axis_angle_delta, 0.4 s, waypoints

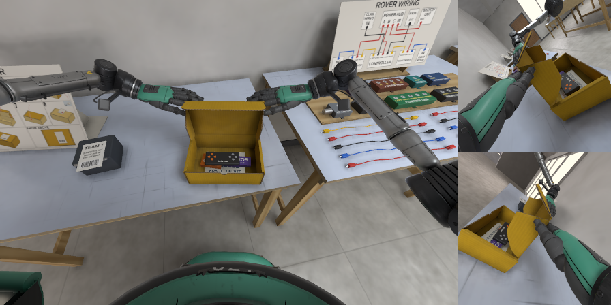R 550 -134 935, 2 33 -94, 2 94 33, 30, tips 57 104 74, 27 144 97, 4 153 102, -17 144 98, -40 123 85. L 546 185 933, 3 -34 -94, -3 94 -34, 30, tips 56 -104 74, 26 -145 95, 5 -153 102, -17 -145 97, -40 -123 85. Base. Head 1 48. Camera 117 2 1326, 59 2 -80, 2 -100 0

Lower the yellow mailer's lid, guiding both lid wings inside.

right position: -5.1 0.5 -2.6; rotation: -0.02 -0.98 0.21 20.7; gripper: 3.0; thumb: -0.2 0.0 0.1; middle: 0.0 -0.1 0.1; little: 0.0 0.0 0.1
left position: -5.1 -0.6 -2.6; rotation: 0.06 -0.98 -0.21 20.7; gripper: 3.0; thumb: -0.2 -0.1 0.0; index: 0.2 0.1 0.1; ring: 0.0 0.0 0.0; little: 0.0 0.0 0.1
base: 0.0 0.0 0.0
